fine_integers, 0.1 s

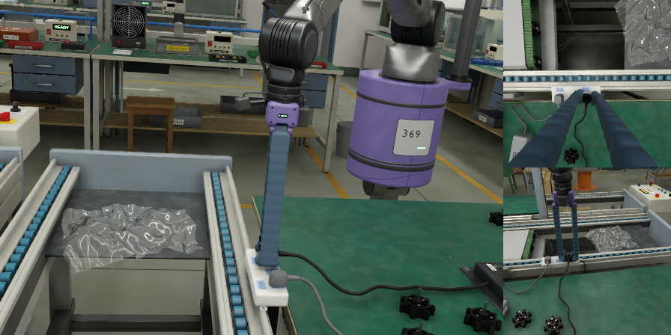R 740 -606 93, 0 0 -100, -98 20 0, 28. Camera 1755 -884 613, -93 21 -32, 19 98 8
73965,-60575,9327,-19827,24361,-14,2823

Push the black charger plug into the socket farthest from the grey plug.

73903,-60535,7301,-19786,24377,2,1948
